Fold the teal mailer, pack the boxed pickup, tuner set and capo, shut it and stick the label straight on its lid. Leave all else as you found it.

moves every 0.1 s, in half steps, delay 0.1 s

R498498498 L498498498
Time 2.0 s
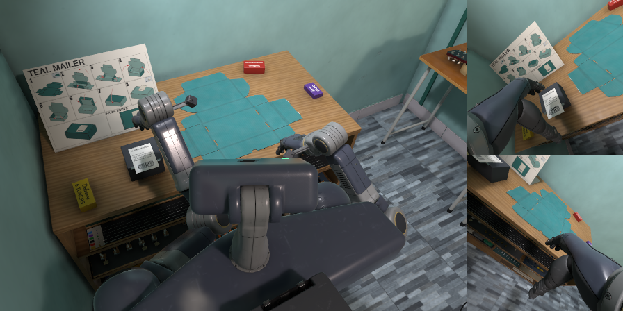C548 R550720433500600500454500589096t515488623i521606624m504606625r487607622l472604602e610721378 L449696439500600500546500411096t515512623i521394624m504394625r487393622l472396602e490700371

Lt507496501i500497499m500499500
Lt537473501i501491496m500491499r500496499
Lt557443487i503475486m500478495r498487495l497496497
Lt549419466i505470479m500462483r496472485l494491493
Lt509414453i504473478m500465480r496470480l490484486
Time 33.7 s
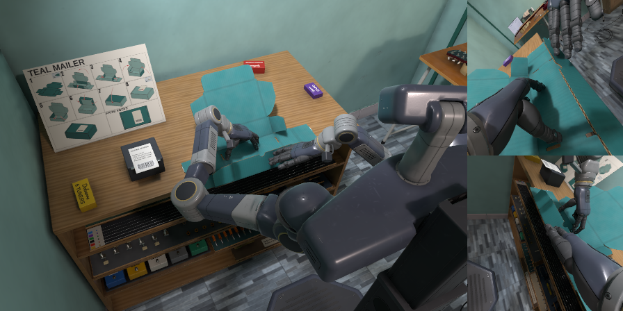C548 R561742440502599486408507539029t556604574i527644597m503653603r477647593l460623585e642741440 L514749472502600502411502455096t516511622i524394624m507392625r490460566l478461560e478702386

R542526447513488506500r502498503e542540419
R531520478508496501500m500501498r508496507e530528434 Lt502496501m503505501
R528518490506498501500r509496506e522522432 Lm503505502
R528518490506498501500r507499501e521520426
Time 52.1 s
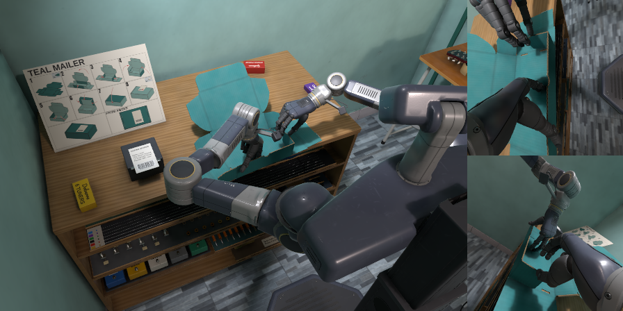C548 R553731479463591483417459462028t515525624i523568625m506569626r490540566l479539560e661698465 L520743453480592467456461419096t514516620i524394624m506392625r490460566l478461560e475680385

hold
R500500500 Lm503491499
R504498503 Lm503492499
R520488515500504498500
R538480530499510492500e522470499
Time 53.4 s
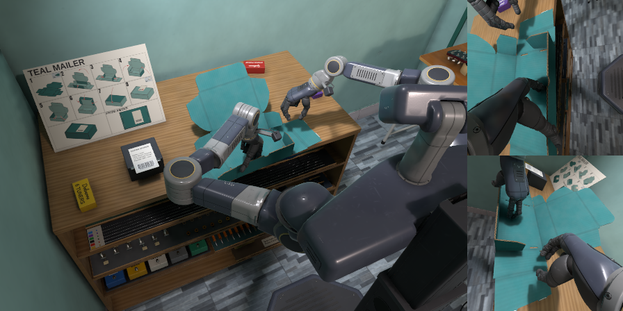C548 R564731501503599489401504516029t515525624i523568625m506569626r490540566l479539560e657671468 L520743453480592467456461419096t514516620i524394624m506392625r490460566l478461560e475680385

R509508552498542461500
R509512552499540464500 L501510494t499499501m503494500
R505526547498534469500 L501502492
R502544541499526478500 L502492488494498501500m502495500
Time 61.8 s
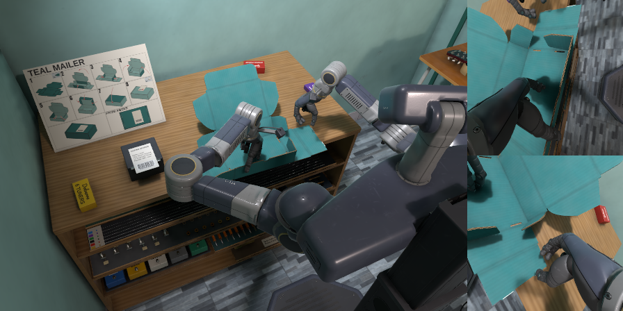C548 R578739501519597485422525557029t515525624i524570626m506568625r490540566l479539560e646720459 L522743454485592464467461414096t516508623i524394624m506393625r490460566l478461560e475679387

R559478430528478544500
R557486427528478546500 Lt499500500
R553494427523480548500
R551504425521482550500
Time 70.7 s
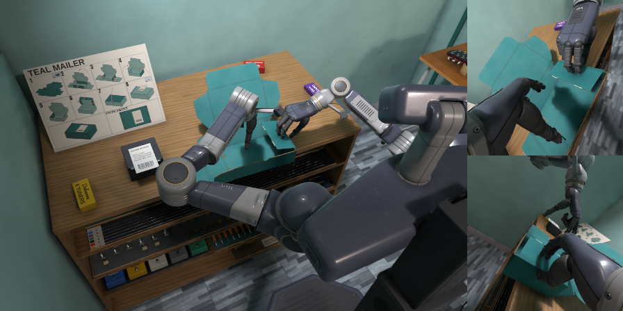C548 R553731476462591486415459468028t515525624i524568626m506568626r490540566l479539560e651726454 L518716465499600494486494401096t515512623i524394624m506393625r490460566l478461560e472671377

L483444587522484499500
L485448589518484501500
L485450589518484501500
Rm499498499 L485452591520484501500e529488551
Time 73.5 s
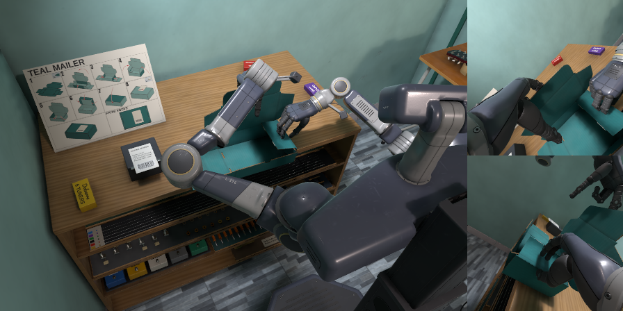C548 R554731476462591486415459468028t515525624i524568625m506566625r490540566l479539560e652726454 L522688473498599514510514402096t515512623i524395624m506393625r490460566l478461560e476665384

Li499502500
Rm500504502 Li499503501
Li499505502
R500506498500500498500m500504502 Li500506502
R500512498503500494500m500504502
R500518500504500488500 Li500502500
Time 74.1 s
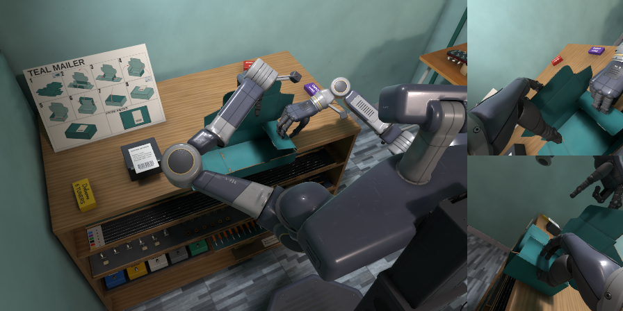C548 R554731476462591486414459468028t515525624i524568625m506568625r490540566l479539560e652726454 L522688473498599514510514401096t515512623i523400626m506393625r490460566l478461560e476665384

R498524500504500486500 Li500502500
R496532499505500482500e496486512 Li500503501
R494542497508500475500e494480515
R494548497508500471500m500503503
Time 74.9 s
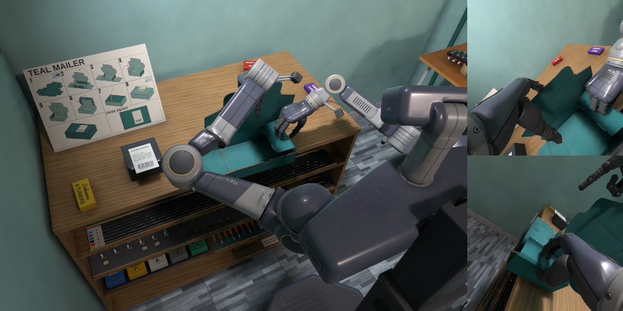C548 R553732476475596492410474466028t515525624i524568624m506568624r490540566l479539560e650719459 L523688473498599514510514402096t515513623i523403626m506393625r490460566l478461560e476665384

Ri500501502m500505504 Li500502501
Rm500505505 Li500500499
Ri500501502 Li500498499
Li501494498
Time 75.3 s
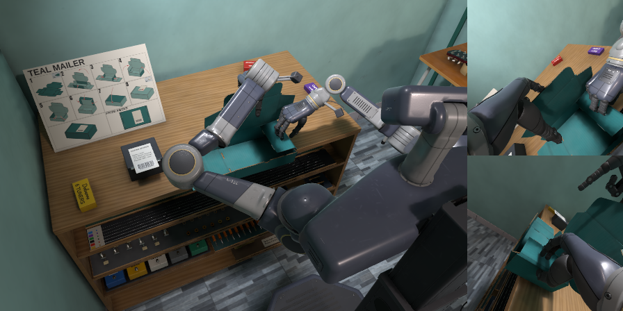C548 R553732476475596492410473466028t515525624i524568625m506568624r490540566l479539560e650720459 L523688473498599514510514402096t515512623i523404627m506393625r490460566l478461560e476665384

Ri500502502 Li501492497
Rm499506504 Li501491497
Li501491496
Li501491497
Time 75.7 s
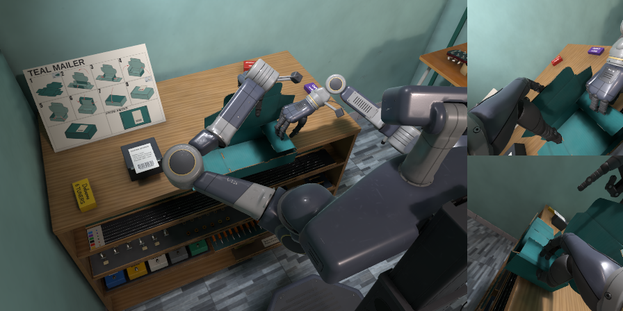C548 R553732476474596492410473466028t515525624i524567626m506568625r490540566l479539560e650720459 L523688473498599514510514402096t515512623i523401626m506393625r490460566l478461560e476665384

Li501492497
Ri500503500 Li500494497
hold
R498550500502500488500 L492488511
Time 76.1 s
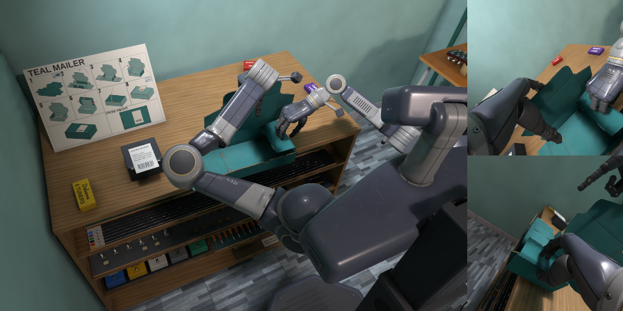C548 R554732476474596491410473466028t515525624i523568626m506568625r490540566l479539560e650720459 L523688473498599514510514402096t515513623i524393624m506393625r490460566l478461560e476665384

R498542498501498494500i501503501 L485466520i500498499
R499536496498498500500m500506505 L488442510498500500500e513494522
R499528494496498501500 L500422488496500499500i500499500e516496529
R499524494498500500500 L515434456490500499500i500499500e515494524
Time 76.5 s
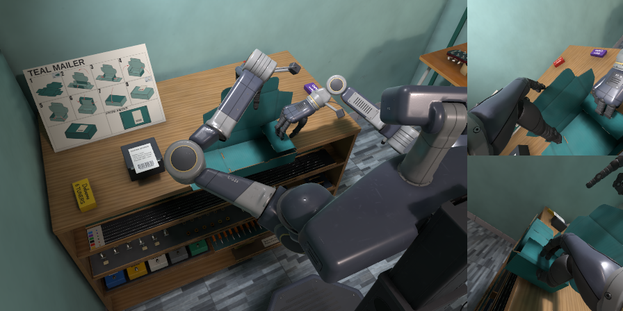C548 R553732476471595490411470466028t515525624i523568625m506568625r490540566l479539560e650721458 L521680475498599513510513401096t515513623i523394624m506393625r490460566l478461560e477664387

Ri500499499 L527464425482498497500e510494516
Ri500498499m501508505 L528506421476498499500i500501500e503496505
R499524494499498494500m501509505 L519546438470500498500e498506500
L510578461466500497500e499518506
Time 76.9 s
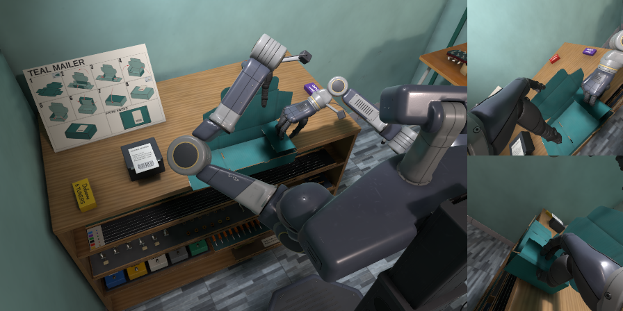C548 R553732476468594490412467467028t515525624i524569625m506567625r490540566l479539560e651723457 L526672461500600501511501401096t515513623i523395625m506393625r490460566l478461560e479663390

L503596482464498497500e499528510
L499604492464498495500e499518506
Rm501510504 L497606493466498495500e499522506
L497604493472500496500e501534510
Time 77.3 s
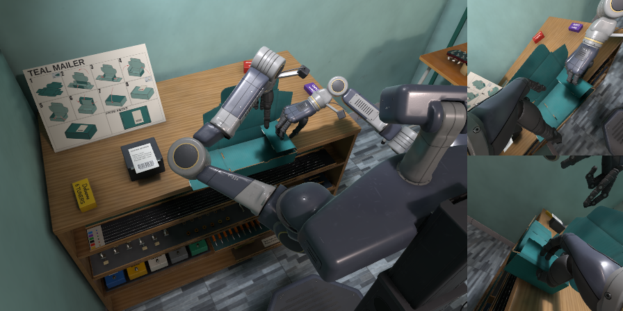C548 R553732476468594490412467466028t515525624i524569625m506567625r490540566l479539560e651723457 L528692455503597475512475404096t515513623i523399626m506393625r490460566l478461560e479667391

L499604496480500497500
Rm501510505 L498604498488500498500
L496604497
L496604497e494552489
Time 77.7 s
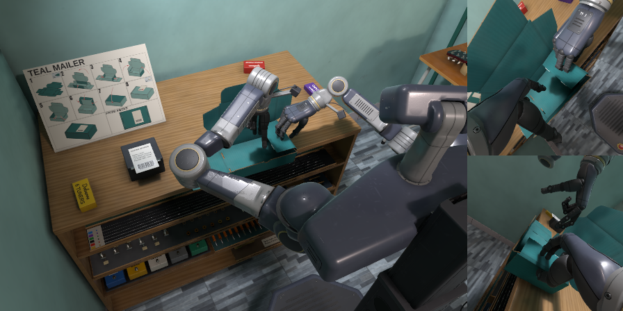C548 R554732476468594490412467467029t515525624i524569625m506568625r490540566l479539560e651723456 L528715454505591459511459410096t515513623i523399626m506393625r490460566l478461560e478677392

L498602500e497556490
L498590500e501558492
Rm501510505 L498572498500502500500
L494548497500508500500
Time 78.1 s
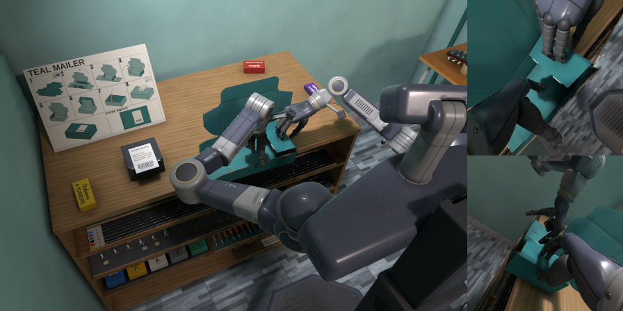C548 R553732476468594490412467467029t515525624i524569625m506568625r490540566l479539560e651723456 L528737454505591459511459410096t515513623i523399626m506393625r490460566l478461560e478689390

L492524501502516500500
R497522492 L488512500502524500500
R499520492496498497500 L486510500498532500500
R499516494496498499500m501510504 L484508500496536499500
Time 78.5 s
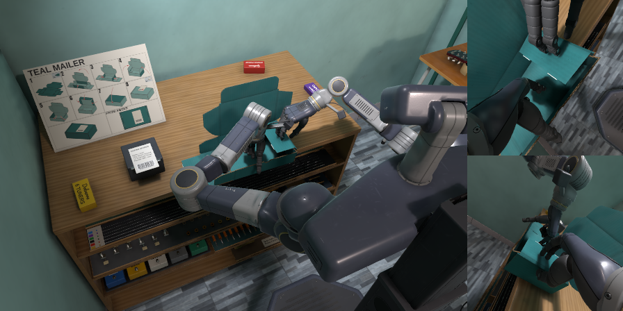C548 R554732476468594490412467467029t515525624i524569625m506569626r490540566l479539560e651723456 L526743454500592460500460408096t515513623i523399626m506397625r490460566l478461560e477693389

R499512496496498501500 L484508500498536500500m501493500
Rm501506502 L482506499498536500500m501491500
Rm500502501 L482506499496538501500m500489500e500498500
Ri499499500m500498500 L486506500496528501500t496497501m500489500e500494502
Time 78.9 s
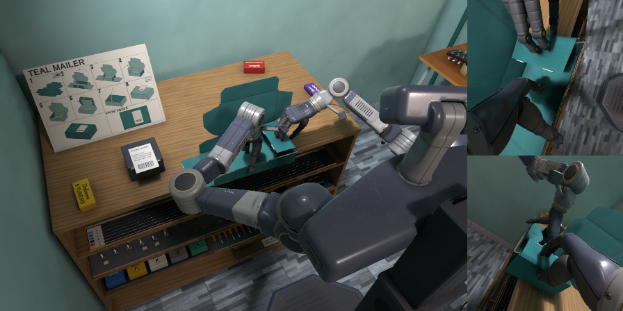C548 R554733476466593488413464467033t515525624i524569625m507576628r490540566l479539560e651724455 L523743454490592462479460411096t518514622i523399626m506400625r490460566l478461560e477694387

Rm499492497 L492508499498512500500m499487500
R502502500500500500500m499492496 Lt496497501m499486499
R500500500m499493497 Lm499485498
Rm500495498l500500499 Lt496497501m499484498
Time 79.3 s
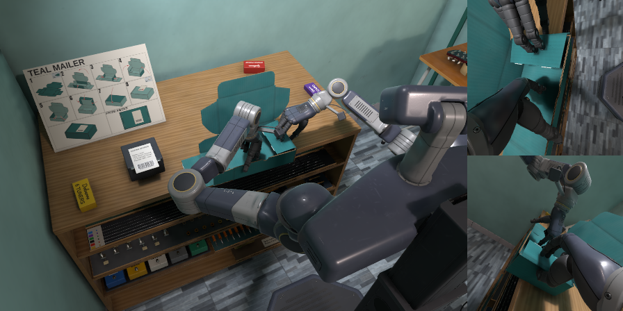C548 R553733475467593487413464467031t515524624i523568625m506573627r490540566l479539560e651724455 L521743454484592464465460415096t516514623i523399626m507399627r490460566l478461560e477693387

Rt501505499i500498499m500495498r500500498l500500498 L498510500m499484497
Rt501509498i500496499m500494498r500500497l501500497 Lt497497501m498482497
Rr500500497 Lm498482496
R500504500500500498500t501509498m500495499r500500497l501501497 Lt498497501m498481496
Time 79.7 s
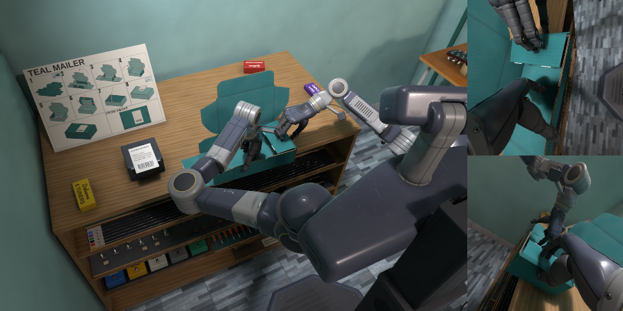C548 R553733475467593487413464467028t515525624i523567625m506569625r490540565l479539558e651724455 L521743454484592464465460415096t515513623i523399626m507399627r490460566l478461560e477693387

R500508502503500496500t500504499i500499500m500498500r500500497 Lm499480495
R499512504503500494500r500500497l500500498 Lm499480495
R499514504503500492500r500500497l500500498 Lm499480495
R497516504503500490500t500501500r500501498 Lm499481495
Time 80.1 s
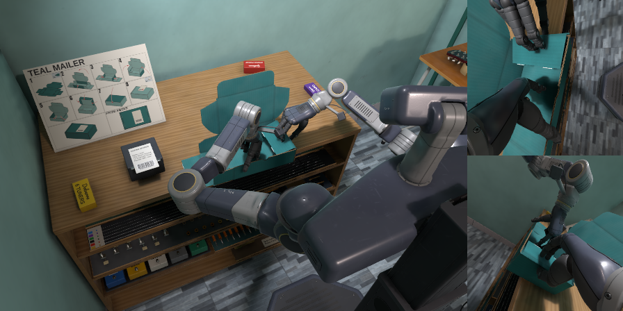C548 R554734476469594488412466466023t515529623i524566625m507568625r490540561l479540555e651724456 L521743454484592464465460415096t515512623i523399626m506395626r490460566l478461560e477693387

R496516501504500488500t500500501i499500500m500499500l500501499
R498516502504500488500t500499501i500501500r499502500
R498516502504500488500r499501501l500500501 Lt498499500
R498516502504502488500t500499500m500501500
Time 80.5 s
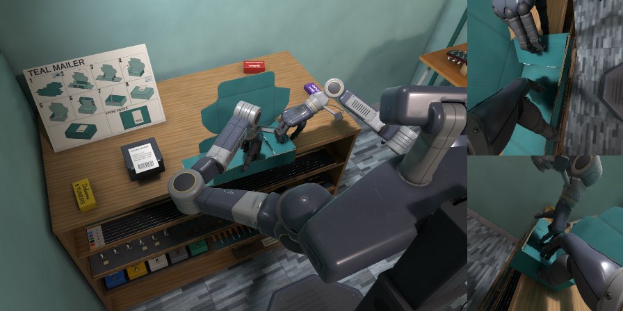C548 R554737476475597491410474465024t515528624i523567625m507568625r490541559l479541554e650722457 L521743454484592464465461415096t515511623i523399626m506393625r490460566l478461560e477693387

R498512502503502492500t500498500r500500502l500499502
Ri500500501r500499502l501499502 Lt499499500m500483496
Rt500501500r500499502
R502504500t500503500i500498500m500498500 Lt499500500
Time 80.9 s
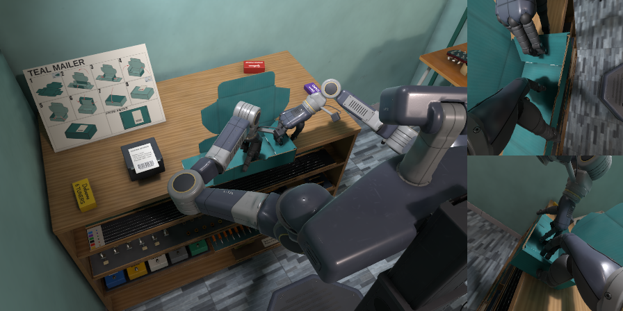C548 R553738476480598493409479465028t515525624i524568625m507569625r490541561l478540556e649721458 L521743454484592464465461415096t514511623i523399626m506393625r490460566l478461560e477694387

Rr500501499l500501499 Lt499500500
Rt500501499
Ri500499499m500499500
Rt500499500l500500501
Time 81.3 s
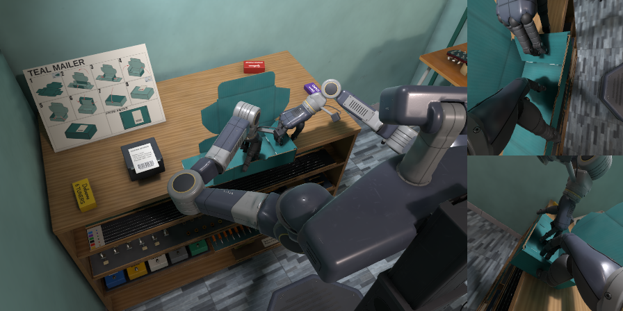C548 R553738476480598493409479465027t515526624i524568625m507568625r490541561l478540555e649721458 L521743454484592465465461415096t515512623i523399626m506393625r490460566l478461560e476694387

Rt500501500r500499501 L500510500494500501500t500500499m499484496
Rt501505500i499497500m500498500r500499500l501500500
Rm500497499r500500498l501500498
Rt500505499 Lt498499500m499484497
Ri500497499r500501498l500501498 Lt498498501
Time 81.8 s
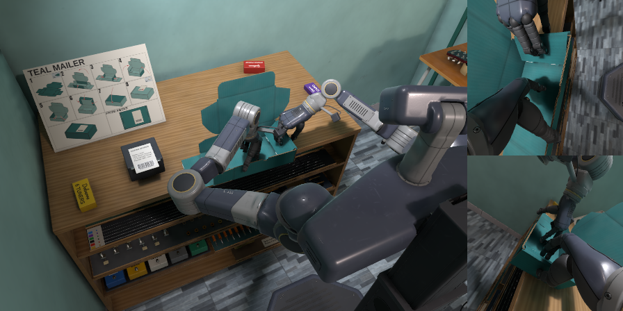C548 R553738476480598493409479465026t515527624i523568625m507568625r490541561l479540555e649721458 L521743454484592464464461415096t515512622i523398626m506393625r490460566l478461560e477694387

Rt500502500m500498500 Lt500496501
Rt500501500i500498500 Lt500495501
Ri500499500m500499500r500500501l500499501 Lt500496501
Rt500501500r500500502l501499502 Lm499485497
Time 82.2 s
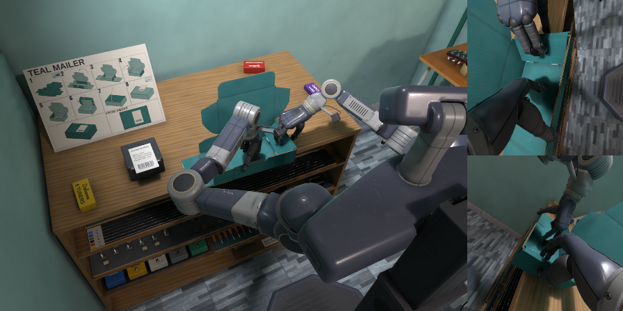C548 R553738476480598493408479465026t515526624i523567625m507568625r490542559l478541554e649721458 L521743454484592464464461415096t515510623i523398626m506393625r490460566l478461560e477693387

Rt500500499r500499503l501499503
Rt500499500i500499500r500499503 Lt500498500
Rl500499502
Rt500501500 Lt500499500
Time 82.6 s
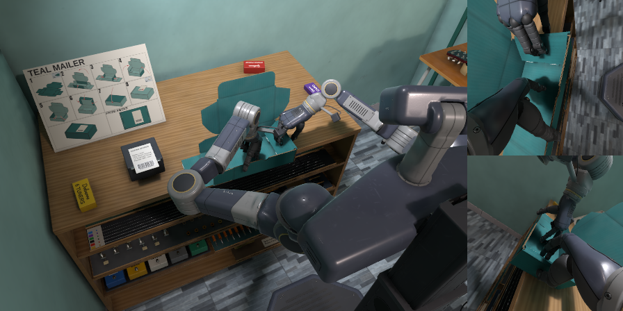C548 R553738476480598493408479465028t515525624i524568625m507568625r490540563l479540557e649721458 L521743454484592464464461415096t515509623i523398626m506393625r490460566l478461560e477693387

Lm499486497
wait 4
Rr500500501
hold
Lm499486497
Rt501500500
hold
Lm499487497
Rt500501500
hold
hold
Lm499487498
hold
R502502500500500498500
R500506500504500488500t500499500l500500501
R496512499507500479500e487468520
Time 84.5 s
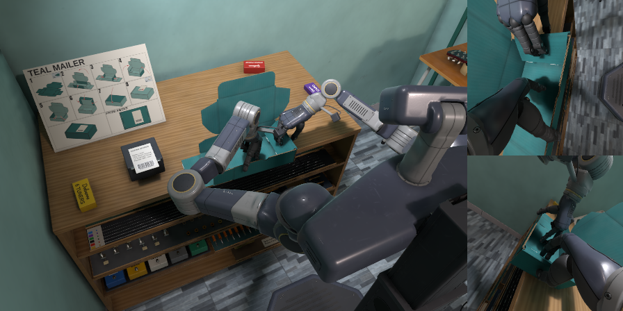C548 R553739476482598493408481465027t515525624i524568625m507568625r490540564l479539558e649721458 L521743455484592464464461415096t516509623i523398625m506393625r490460566l478461560e477694387

R496514499510500473500r500500501
R496514499511500469500t500501500i500501500m500501501r500500502l501500501
R496514499511500469500t500501500
R498510500509500481500l500500501
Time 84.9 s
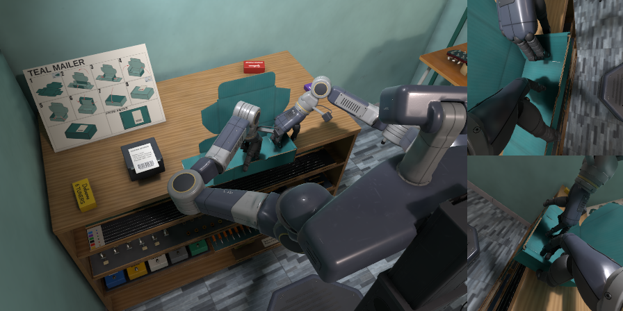C548 R553741476500600500406500465029t515525624i524568625m507568625r490540565l479539559e645713463 L521743455484592464464461415096t516509623i523398625m506393625r490460566l478461560e477693387

R500504500503500492500m499500500 Lt499499500
Rm499499500
Ri500499500
L500500500500500500500
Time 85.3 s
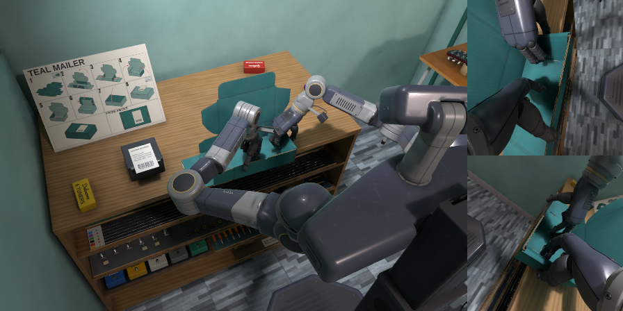C548 R553742476509600503407509465029t515525624i524569625m506569626r490540566l478539560e642710464 L521743455484592464464461415096t516509623i523398625m506393625r490460566l478461560e477693387

hold
L502502500t500501501m499492498
Rm500499499 Lt499502500m500496499
Lm500498499
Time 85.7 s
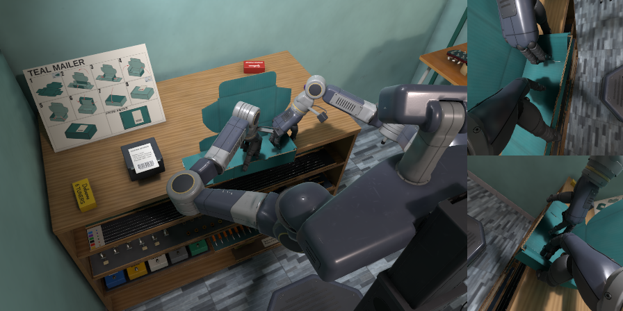C548 R553742476509600503407509465029t515525624i524569626m506569626r490540566l478539560e642710464 L521742455485593466464463414096t515510623i523398625m505386624r490460566l478461560e476694386

Rm501499499 Lt500499500m500499500
Ri500499500 Lt500498500m501500500
R500502498503500496500 L499508496494500501500m501502500
R500504498505500491500i500498499m500498500 L497514495490500503500t500497501m501503501
R498506498507500481500 L497516493t500498500m501504501
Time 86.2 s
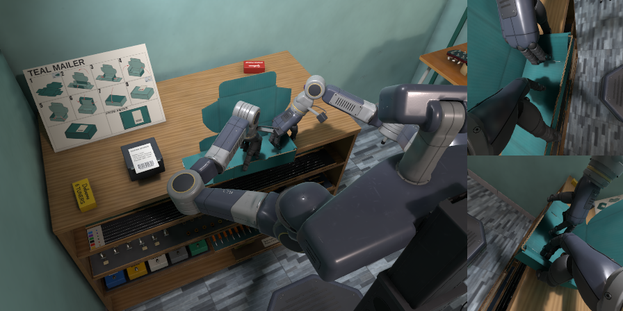C548 R553742476511599504407511465029t515525624i524569626m507569625r490540566l478539560e641710465 L521743455485592465464462415096t516510623i523398625m506387623r490460566l478461560e476694386

R496510497508500475500 Lm500505502
R494506499507500481500 Lm500506503
R498502500 Lm500507503
L497514492490500503500m500508504
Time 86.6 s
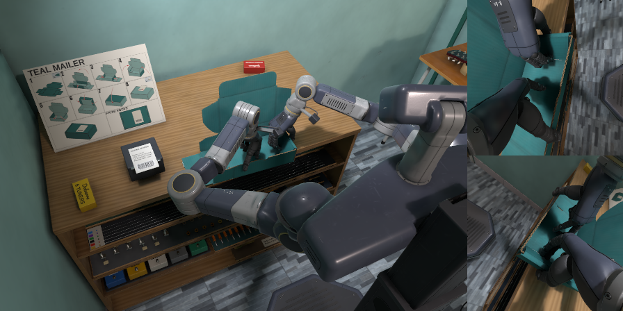C548 R553743476525597509410526466028t515524624i524567625m507568625r490540566l478539560e635705466 L521743455485593465464462415096t516509623i523398625m506388623r490460566l478461560e477694387

Ri500501501m500500501 Lt499499501m500509504
Lm500510504
Lm501510503
R502502500500496500500t500505500 Lt499497500m501511503
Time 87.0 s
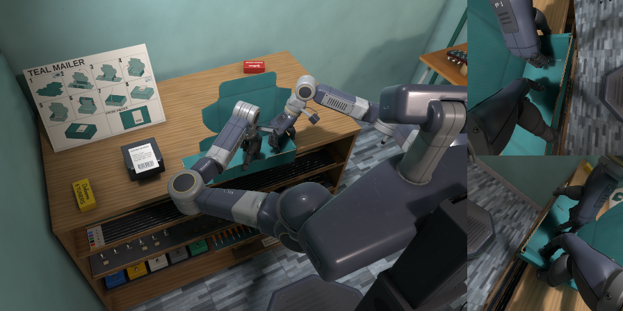C548 R553743476524597509410526466029t515525624i524568626m507568626r490540566l478539560e635705466 L521743456485593466464463415096t516511623i523397625m506389624r490460566l478461560e477694386

R504504501500488498500m500499499 Lm500512503
R506504501501486496500t500504499i500496499m500496498 Lm500513503
R506502501t501513496i499490498m499490497r500500498l501500498 Lm500513503
Rt502523492i498485496m499486495r500500497
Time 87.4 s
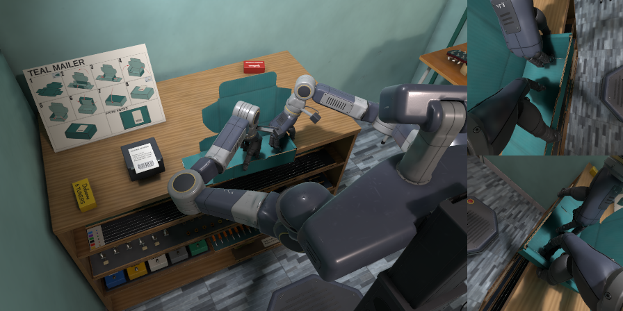C548 R553744476525596511413527459024t516529624i524568625m507567625r490540566l478539560e635705467 L521743456485593466464462415096t516509623i523397625m506393625r490460566l478461560e477694386

R506500501t502526490i498484495m499485494l501500497 Lm500509503
Rt502527490i498484495m499485494r500500497 Lm500506502
Ri498485495m499486495r500500497l501500497 Lm500505502
R500498498499500504500t502523491r500500497 Lm500504502
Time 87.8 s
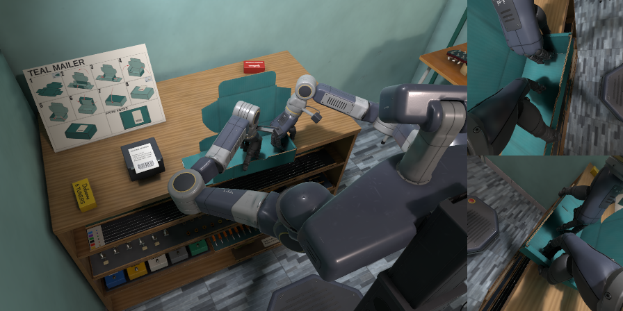C548 R555744477525596511413527459007t516536622i523558623m505557622r490541563l479539556e635705466 L521743456485592465464462415096t515508623i523397625m506398626r490460566l478461560e477694387

R502498498496498514500t502524490i499491497m500493498r500500497l500500498 Lm500503502
R504498501491498519500t502525489i499491497l500500498 Lm500502501
R504498501491498519500t502526488r500501498l500500498 Lm500501501
R502500500494500515500r499501498l500501498 Lm501501501
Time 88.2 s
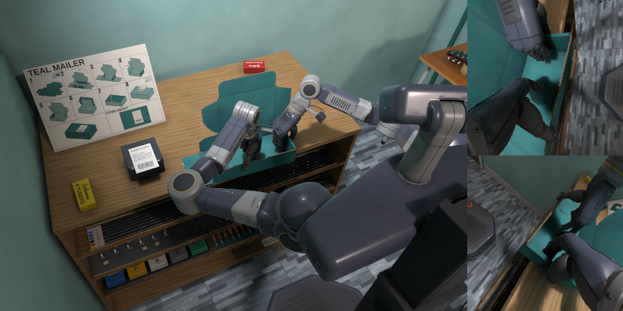C548 R555744477516598508412518457005t516536623i523556623m505555622r490542559l479539553e638708466 L521743455485592465464462415096t515508623i523397625m506397626r490460566l478461560e477694387

R502500500m500495498 Lm501500501
R500500500497502504500r500500499l500501499 Lm501499501
Rt502525489i499490496r500499499l500501499
Rm500494497 Lm500498501
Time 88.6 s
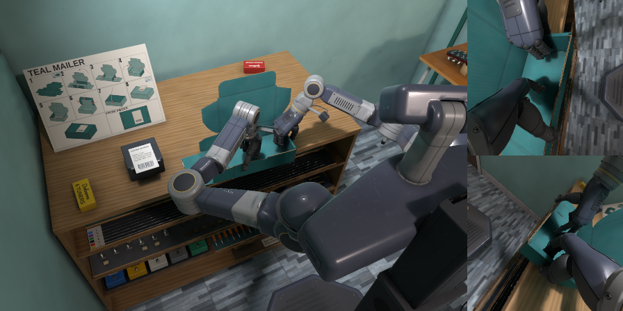C548 R555744477512599506411513456004t516537622i523557624m506555623r490545557l479540552e640710465 L521743455485592465464461415096t515508623i523397625m506397626r490460566l478461560e477694387

Rr500499499l500501500 Lm500497501
R500502498t500521491i498492497m500496498r500499499l500501500
R500506498t500518493i498493498m500497499 Lm501496501
R500510498t500516494i499494498m500498499
R500514498t500515495m500498500 Lm501495501
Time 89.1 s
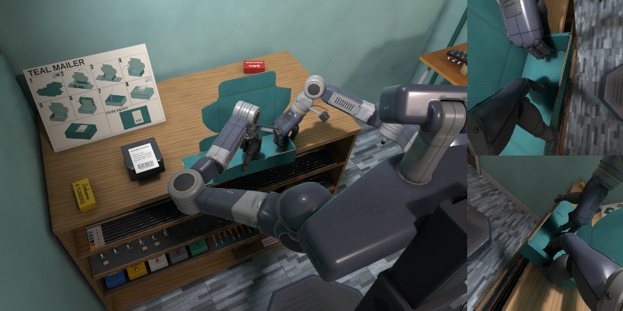C548 R555744477511599506411512457005t516537623i523557624m506555623r490544556l478541551e641710464 L521743455485592465464461415096t515508623i523397625m506397626r490460566l478461560e477694387

R502516500t499515495i500495498m500499500e504502499 Lt500502500
R502518500t499514495 Lt500504500m501495500
R502520500i499497499 Lt500504500m501494500
Rt499514495m500500501
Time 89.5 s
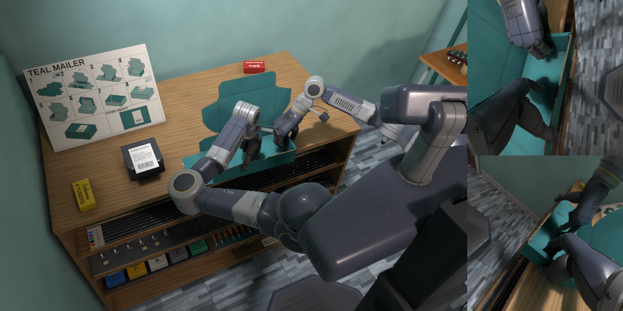C548 R555744477511599506411512457005t515536623i523556624m506555623r489544555l478542551e641710465 L521743455484592465464461415096t515510623i523397625m506396626r490460566l478461560e477694387

Rt501513495m500497498 Lm500494500
hold
Rt501513496 Lm500493500
Rm500499499
Rt501511497i500498500m499500500
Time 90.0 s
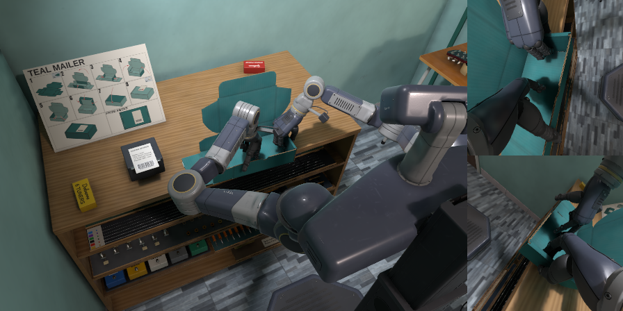C548 R554744477511599506411513457005t516535623i522556624m506555623r490544555l478542551e641710465 L521743455485592465464461415096t515512623i523396625m506395626r490460566l478461560e477694387

Rt500508498i501500500m500501501 Lm500492499
R504518499t500507498m500502501
R504520499t500506498i500501500 Lm500491499
Rt500505498
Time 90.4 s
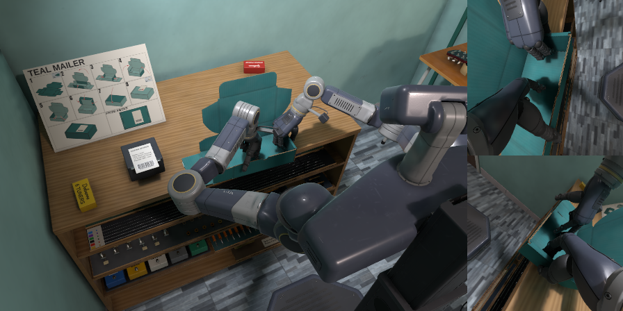C548 R554745477511599507411512457007t516534623i523557624m506556624r490543554l478542551e641710465 L521743455485592465464461415096t515512623i523396625m506395625r490460566l478461560e477694387

Rt500505499i500501500
Rt500504499m500501500
Rr500499503l501500501 Lm500491499
hold
Rt500504499r500499504l501499502 Lm500490499
hold
hold
Ri500501500
Rr500499505 Lm500489500
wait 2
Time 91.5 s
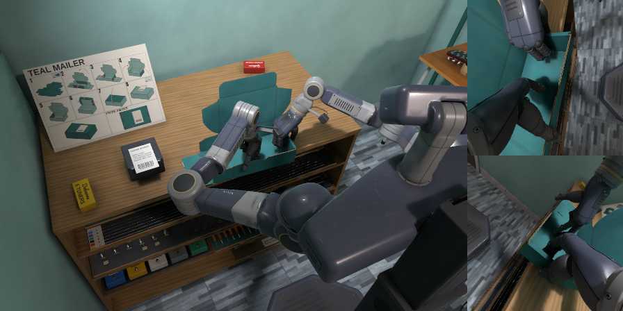C548 R554745477510599507411512457010t516533624i523558624m506558624r489543554l478541552e641710464 L520743455485592464464461415096t515512623i523396625m506395625r490460566l478461560e477694387

Rl501500501
hold
Lm501488498
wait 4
Lm500488497
hold
Lm500487497
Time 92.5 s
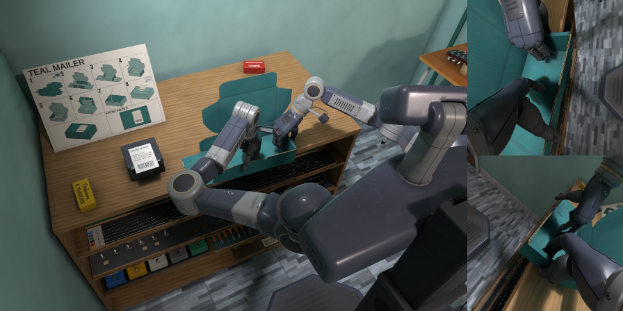C548 R554745477510599507411512457010t516533624i523559624m506558624r489543554l478541553e641710464 L520743455484592465464461415096t515512623i523396625m507394625r490460566l478461560e477694387

hold
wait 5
R506508499496498497500 L502488500492496501500m500487498
R504500499499498496500t500507498i500498500m500499500 L502462502492494501500m500487499
R504500499499498496500t500509498m500498500r500500503l500501499 L500452502m500499500
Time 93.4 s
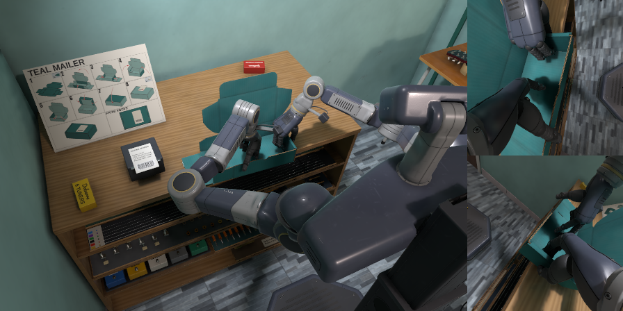C548 R554744477511599506411513456010t516533624i523559624m506558624r490542555l478541553e641710465 L520741455485591462466460415096t515512623i523396625m507383623r490460566l478461560e477693387

Ri499497500r500501501l500501498 L498470498m500510502
Rt500508498m500498499 Lm500511501
Rt500509498i499495499m500497499 Lm500507501
R502498498500500500500
